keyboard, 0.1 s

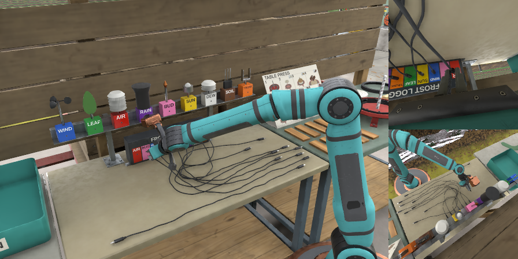R -200 678 1132, -53 65 54, -72 -1 -69, 10. Camera 768, -2 44 90, 100 4 0

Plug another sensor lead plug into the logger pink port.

> a6 f7 w14 i1 e3 j1 x10
